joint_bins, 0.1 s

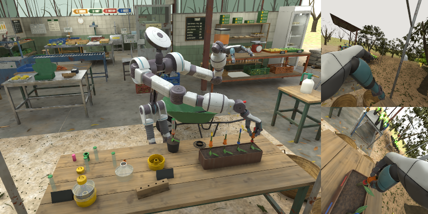R joints 90 -8 -84 39 71 -43 -15, 901 283 224, 24 -9 -97, 51 86 5, 11, tips 22 41 153, 34 74 155, 9 72 155. L joints 46 61 13 135 35 -89 84, 591 451 714, 81 -20 -55, -49 -75 -44, 119, tips 21 14 152, 30 -130 154, 6 -130 154. Torso joints 540. Base. Camera 1609 -964 1041, -77 48 -42, 54 84 -2

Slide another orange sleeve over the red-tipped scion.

128 128 128 128 128 128 128 0 128 128 128 128 128 128 128 128 128 128 128 128 128 128 128 128 255 128 128 128 128 128 128 128 128 128 128 128 128 128
